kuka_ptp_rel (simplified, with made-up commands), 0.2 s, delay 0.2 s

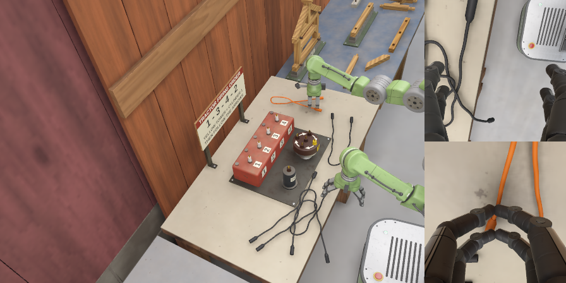R joints 20 28 33 37 42 -122 100, 600 -387 24, 0 0 -100, 21 -98 0, 0, tips 19 -7 145, 18 5 145, -18 6 144, -18 -6 143. L joints -9 -54 78 91 131 138 141, 357 136 65, 9 -8 -99, -99 -6 -8, 126, tips 18 74 147, 18 -74 147, -18 -74 147, -18 74 147. Torso joints 685. Base. Camera 271 1082 1423, 38 -57 -73, -90 -39 -16

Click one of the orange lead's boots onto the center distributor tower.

R: PTP_REL {A1 0.00, A2 -0.05, A3 0.05, A4 0.04, A5 0.02, A6 -0.04, A7 0.02}
R: GRIP(26.5)
